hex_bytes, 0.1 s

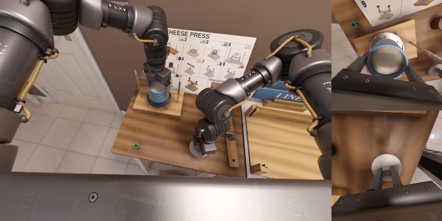R 147 612 192, 0 100 0, 17 0 -99, 23. L -34 511 435, 0 100 0, 75 0 -66, 95. Base. Camera 641, 0 85 52, 100 0 0

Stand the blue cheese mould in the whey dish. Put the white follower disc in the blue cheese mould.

800800800800800800DFB800800839800800800311800800800
